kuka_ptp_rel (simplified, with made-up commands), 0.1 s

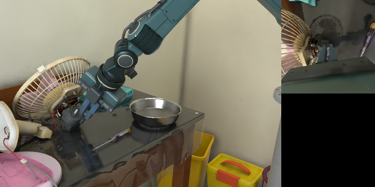R joints -14 51 91 29 14 119, 602 17 56, 43 -37 -82, -75 36 -56, 10. Camera 537 856 426, -8 -93 -35, -100 7 4

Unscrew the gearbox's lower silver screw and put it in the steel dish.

PTP_REL {A1 -0.03, A2 0.05, A3 -0.13, A4 0.08, A5 0.17, A6 10.34}
GRIP(0.0)
